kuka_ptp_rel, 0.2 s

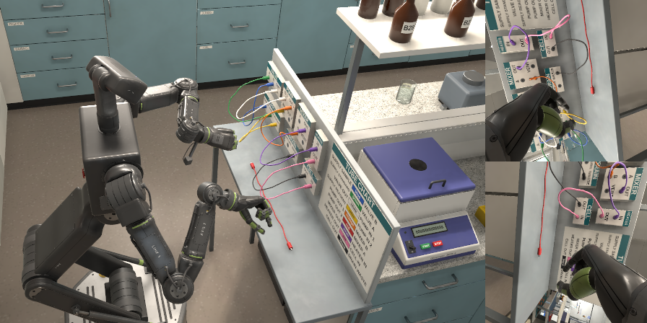R joints 22 38 -12 140 12 -96 -26, 458 -306 138, 47 -65 -60, 81 59 0, 12, tips 15 28 124, 15 66 125, 7 43 74, -10 40 66, -22 40 59. L joints 80 27 -85 132 22 -116 31, 449 121 140, 45 66 -59, -82 57 1, 11, tips 15 -28 124, 15 -65 126, 6 -43 74, -10 -40 66, -21 -39 59. Torso joints 370. Base. Camera 2 -1329 1373, 25 71 -66, 96 -27 7

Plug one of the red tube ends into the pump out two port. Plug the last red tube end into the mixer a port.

R: PTP_REL {A1 1.30, A2 -4.79, A3 -7.05, A4 -6.59, A5 -13.18, A6 -1.16, A7 4.89}
R: GRIP(11.4)
L: PTP_REL {A1 2.55, A2 -3.05, A3 -8.75, A4 -5.73, A5 1.35, A6 0.20, A7 9.97}
L: GRIP(11.3)
SET_torso({t1 -2.0})
